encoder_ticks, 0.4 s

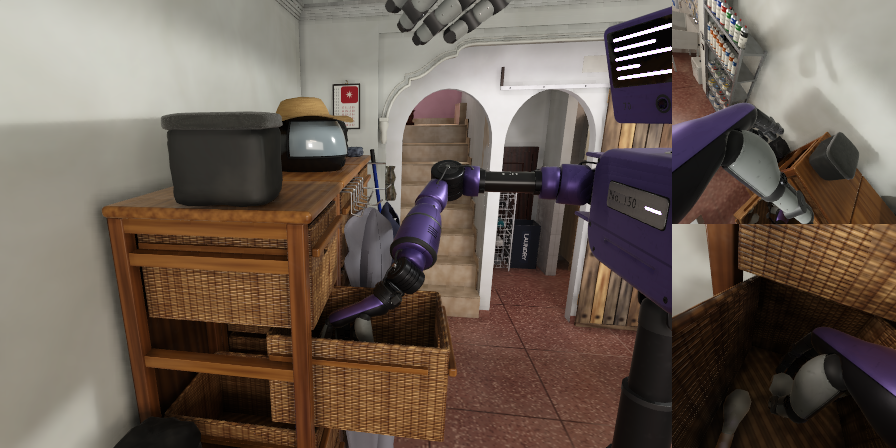R joints 94 12 -120 89 43 -51 121, 852 39 84, 8 31 -95, 99 -16 3, 51, tips 26 43 218, 41 119 219, 11 120 219, -18 75 98, -39 73 89. L joints 123 47 -49 97 -98 116 -47, 639 370 993, 59 -65 -48, -52 -76 39, 168, tips 26 19 216, 37 -182 218, 7 -183 219, -22 -184 213, -49 -181 180. Torso joints 748. Camera 678 1065 802, 17 -95 -25, -98 -18 -1
3112,2190,680,3064,2537,1471,3420,51,26,43,218,41,119,219,11,120,219,-18,75,98,-39,73,89,3452,2585,1496,3155,937,3364,1514,168,26,19,216,37,-182,218,7,-183,219,-22,-184,213,-49,-181,180,748

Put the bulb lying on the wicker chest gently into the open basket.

3028,2204,737,3029,2460,1459,3401,36,27,54,216,41,114,218,11,115,218,-17,75,98,-38,73,89,3451,2585,1496,3156,937,3363,1514,168,26,18,216,37,-182,218,7,-183,219,-22,-184,213,-49,-181,180,748
